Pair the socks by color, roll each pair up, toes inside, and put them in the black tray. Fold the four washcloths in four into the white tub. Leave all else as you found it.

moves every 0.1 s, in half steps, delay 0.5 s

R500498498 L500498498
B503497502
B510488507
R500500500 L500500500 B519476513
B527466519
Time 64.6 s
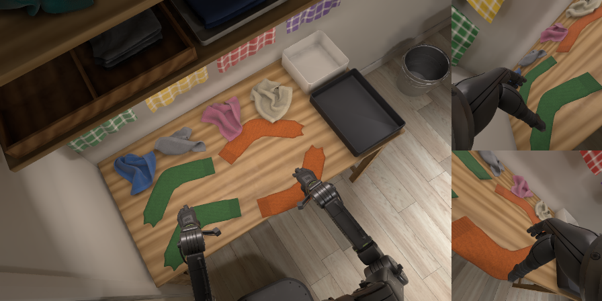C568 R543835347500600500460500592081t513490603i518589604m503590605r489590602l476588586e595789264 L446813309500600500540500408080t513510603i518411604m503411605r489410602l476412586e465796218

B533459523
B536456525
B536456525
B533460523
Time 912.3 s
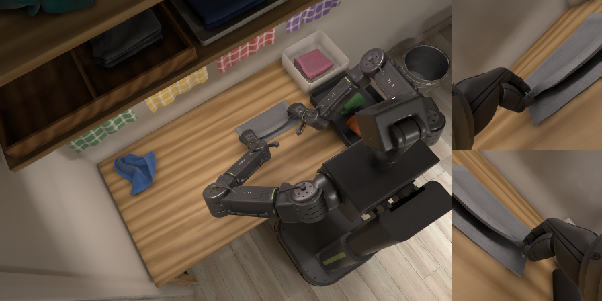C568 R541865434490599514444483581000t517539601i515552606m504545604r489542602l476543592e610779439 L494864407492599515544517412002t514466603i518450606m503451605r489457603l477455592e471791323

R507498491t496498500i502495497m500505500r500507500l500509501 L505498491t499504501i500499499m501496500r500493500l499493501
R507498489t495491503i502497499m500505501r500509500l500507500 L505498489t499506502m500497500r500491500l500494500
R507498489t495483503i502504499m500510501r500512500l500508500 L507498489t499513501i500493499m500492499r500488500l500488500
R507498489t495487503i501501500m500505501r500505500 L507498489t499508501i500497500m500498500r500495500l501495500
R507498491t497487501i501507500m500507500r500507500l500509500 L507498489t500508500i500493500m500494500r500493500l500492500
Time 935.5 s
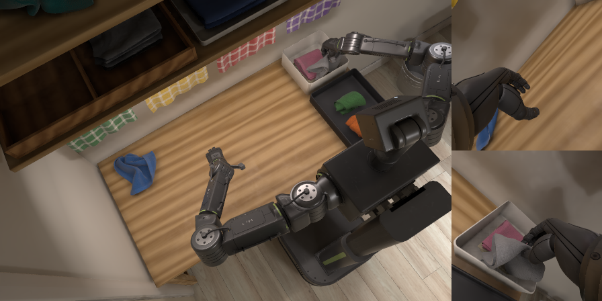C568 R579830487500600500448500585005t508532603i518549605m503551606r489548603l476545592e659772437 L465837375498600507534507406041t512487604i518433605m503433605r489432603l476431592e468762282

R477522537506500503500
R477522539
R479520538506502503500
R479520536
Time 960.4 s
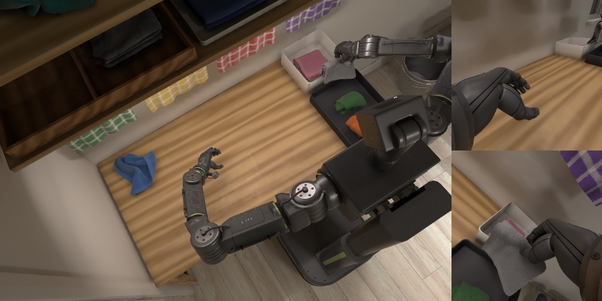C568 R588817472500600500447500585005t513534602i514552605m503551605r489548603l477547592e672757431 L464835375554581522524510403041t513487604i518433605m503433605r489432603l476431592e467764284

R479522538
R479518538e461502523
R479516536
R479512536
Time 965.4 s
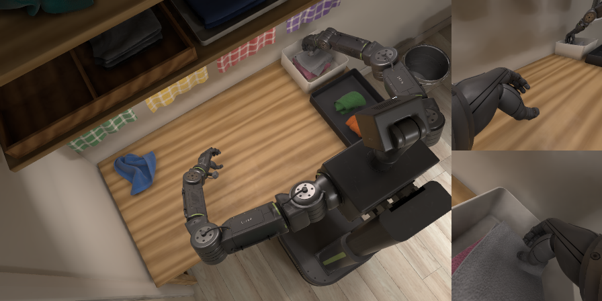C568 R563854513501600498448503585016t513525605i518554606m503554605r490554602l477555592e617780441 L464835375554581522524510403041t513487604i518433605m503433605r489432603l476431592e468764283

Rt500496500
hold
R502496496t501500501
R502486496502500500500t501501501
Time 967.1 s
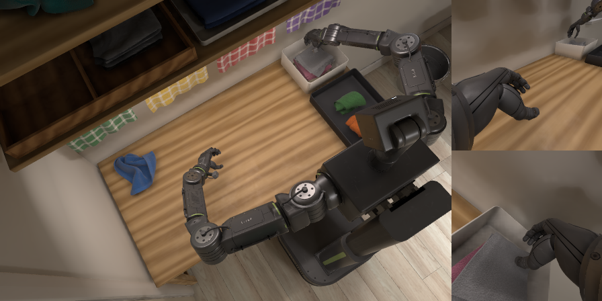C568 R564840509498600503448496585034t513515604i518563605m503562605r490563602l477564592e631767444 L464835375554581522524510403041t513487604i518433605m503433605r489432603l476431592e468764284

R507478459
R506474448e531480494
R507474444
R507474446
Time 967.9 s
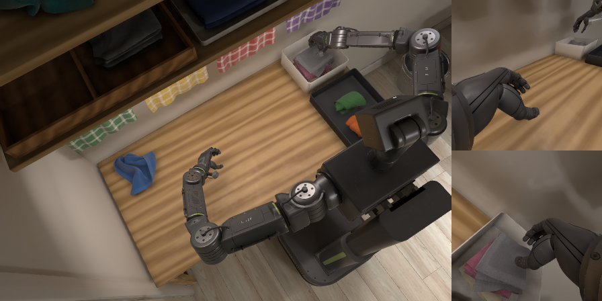C568 R567829497497600506448493585034t513515604i518563605m503562605r490563602l477564592e644761443 L464835375554581522524510403041t513487604i518433605m503433605r489432603l476431592e468764284

hold
hold
R498500486500494500500t500497500i500503500m500504500r500503500l500504500 L501500504495496505500
R493500473500490500500i500504500r500504500 L501500510493490511500
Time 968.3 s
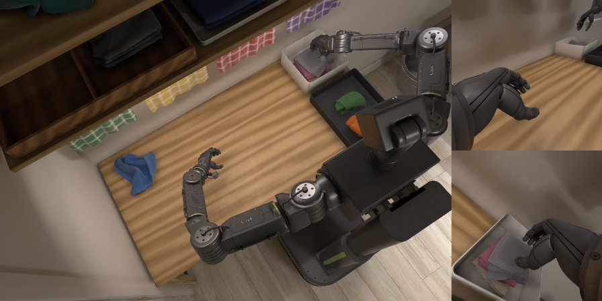C568 R568826490497600506448493585034t513515604i518563605m503562605r490563602l477564592e649759442 L464835375554581522524510403041t513487604i518433605m503433605r489432603l476431592e468764284

R490502454500484500500t500497500 L502500516490482517500
R487504442500480500500 L499498522487476523500
R486506434500478500500 L499496524487474525500
R486508432498476500500 L501496528487474525500
R488512432498476500500 L501496528487474525500
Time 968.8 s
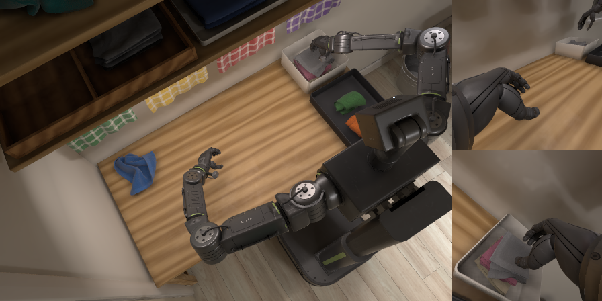C568 R568825489497600506448493585035t513515604i518563605m503563605r490563602l477565592e649759442 L464835375554581522524510403041t513487604i518433605m503433605r489432603l476431592e467764284

R490514432498476500500e504498499 L500498530487474527500
R494516431498476500500e506502499 L496496530486472529500e490502535
R494516431498476500500e506504497 L494496530486472529500e487500541
R496516431500476500500e506508497 L494496530486470529500e488506549
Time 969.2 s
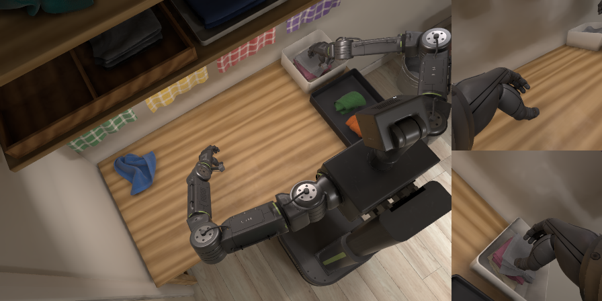C568 R565826480496600506438493578041t512512604i518566605m503566605r490567602l477568592e651759441 L463836378541589520535505406041t513487604i518433605m503433605r489432603l476431592e467762284

R498518431500478500500 L496498530486472529500e488508551
R500520436498478500500 L499498528487472527500
R499518441498480500500 L499498526489476523500
R500514452498484500500 L499498522492480519500
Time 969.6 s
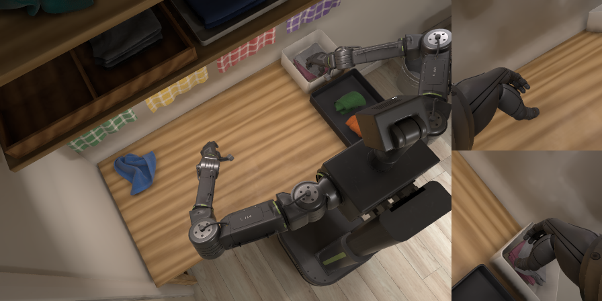C568 R563829468496600504428494569041t512512604i518566605m503566605r490567602l477568592e653760441 L463836383524596517548503412041t513487604i518433605m503433605r489432603l476431592e466762288

R501510462500486500500 L500498516492486515500
R501506476
L502498502498496504500
hold
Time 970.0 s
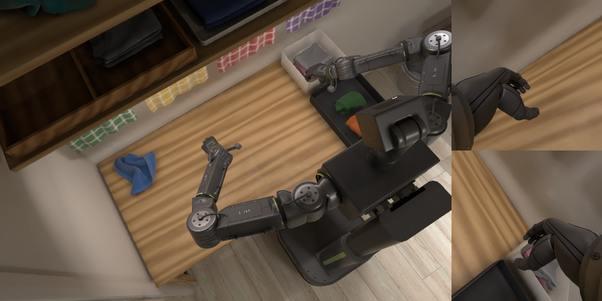C568 R563832456496600504419494558041t512512604i518566605m503566605r490567602l477568592e654761440 L461836388506599510562505421041t513487604i518433605m503433605r489432603l476431592e464763296

hold
R502500498
hold
B500507500
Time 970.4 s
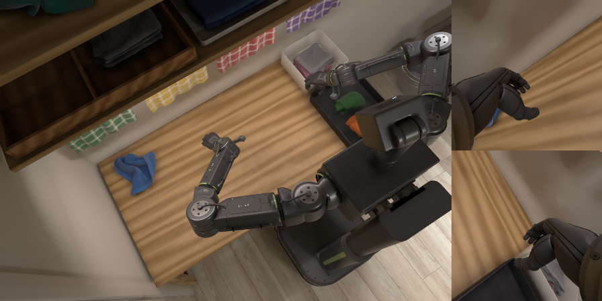C568 R563834449496600503414495551041t512512604i518566605m503566605r490567602l477568592e655763440 L460836391496600505568507427041t513487604i518433605m503433605r489432603l476431592e463764303

B499520500
B498535499
B498545499
B498551499
B498552499
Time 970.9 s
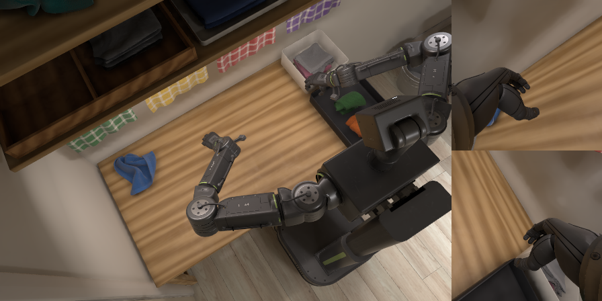C568 R563834449496600503414495550041t512512604i518566605m503566605r490567602l477568592e655763440 L460836391495600505569507428041t513487604i518433605m503433605r489432603l476431592e463764303

B498548499
B499538499
B499525499
hold
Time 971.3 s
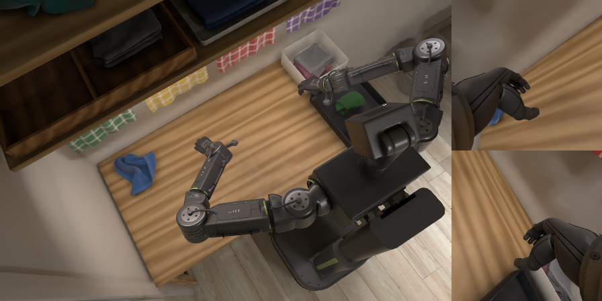C568 R553834442495600503414495551041t512512604i518566605m503566605r490567602l477568592e644763432 L450836385495600505569507428041t513487604i518433605m503433605r489432603l476431592e452764296

hold
hold
hold
hold
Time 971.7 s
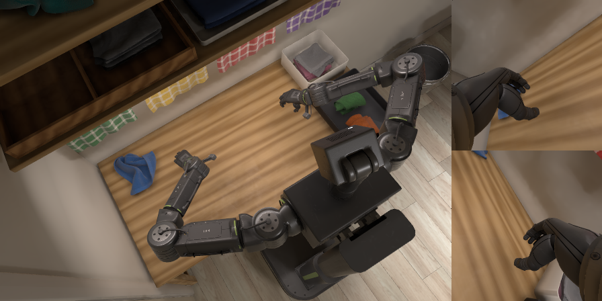C568 R534834429496600503414495551041t512512604i518566605m503566605r490567602l477568592e627763420 L432836372496600505569507428041t513487604i518433605m503433605r489432603l476431592e434764285

hold
hold
hold
L504498500
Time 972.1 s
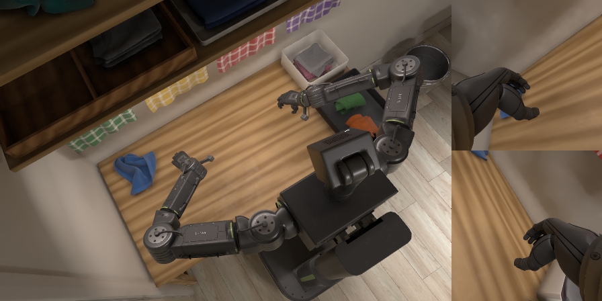C568 R534834429495600503414495551041t512512604i518566605m503566605r490567602l477568592e626763419 L431836372495600505569507428041t513487604i518433605m503433605r489432603l476431592e432764284

hold
hold
R500498498
hold
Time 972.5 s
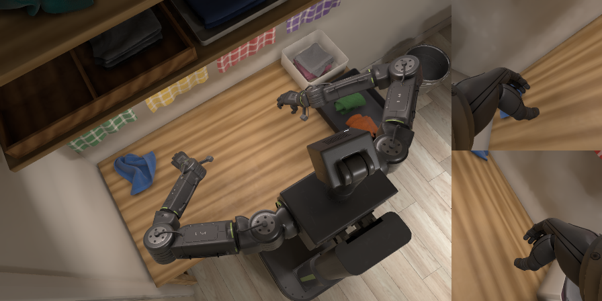C568 R533834428496600503414495551041t512512604i518566605m503566605r490567602l477568592e626763419 L430836372496600505569507428041t513487604i518433605m503433605r489432603l476431592e433764284

Le500508496
Le503522490
Le506534487
Le508540485
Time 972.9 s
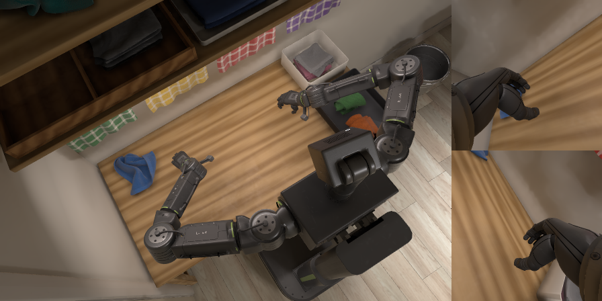C568 R534834429496600503414495551041t512512604i518566605m503566605r490567602l477568592e626763419 L431836372496600505569507428041t513487604i518433605m503433605r489432603l476431592e432765284

Le510544485
Le512548485
Le514550486
Le516550488
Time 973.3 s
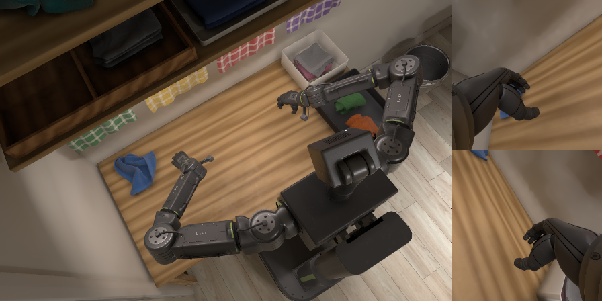C568 R534834429496600503414495551041t512512604i518566605m503566605r490567602l477568592e626763419 L431836372496600505569507428041t513487604i518433605m503433605r489432603l476431592e433766283

Le518552488
Le522556489
Le523558491
hold
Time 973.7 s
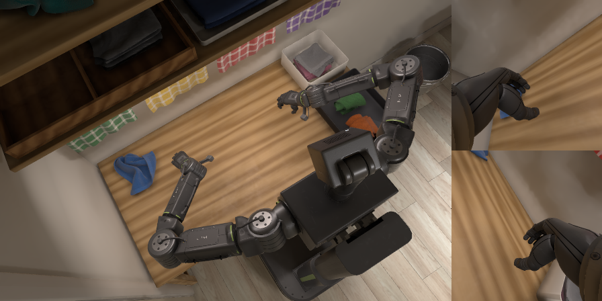C568 R534834429496600503414495551041t512512604i518566605m503566605r490567602l477568592e626763419 L431836372496600505569507428041t513487604i518433605m503433605r489432603l476431592e434773280

hold
hold
hold
L487500490
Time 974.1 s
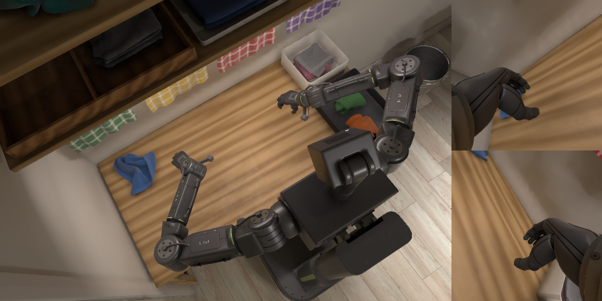C568 R534834429496600503414495551041t512512604i518566605m503566605r490567602l477568592e626763419 L431836372496600505569507427041t513487604i518433605m503433605r489432603l476431592e437782278

L470502482
L449504472500502500500
L434506466
L424508462500502500500
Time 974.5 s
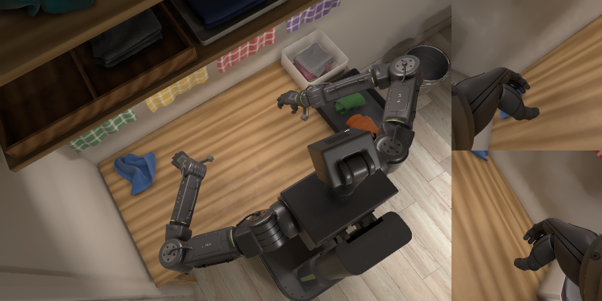C568 R534834429496600503414495551041t512512604i518566605m503566605r490567602l477568592e626763419 L431836372496600505569507428041t513487604i518433605m503433605r489432603l476431592e439787277

L420512460500502500500
L420514462500504502500
L422514462
L422516464
